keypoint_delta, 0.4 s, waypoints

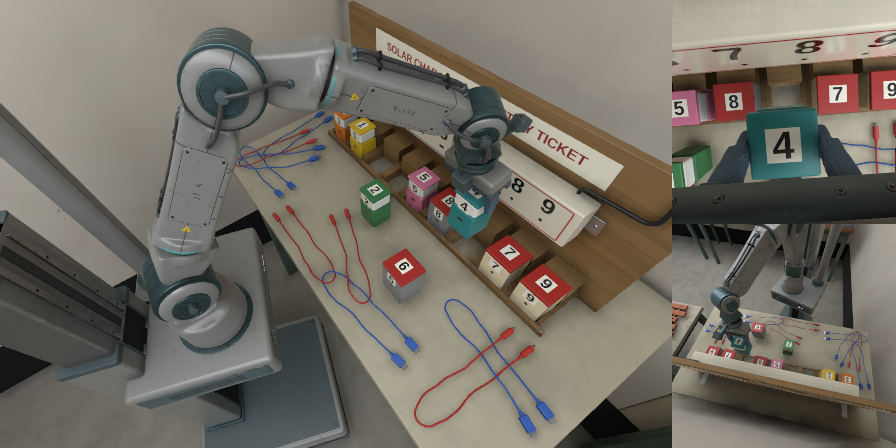R 222 553 457, 22 97 14, 54 0 -84, 62. Base. Camera 784, -8 80 59, 99 10 0

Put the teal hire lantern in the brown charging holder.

R514583506508500489494500509 B500500500
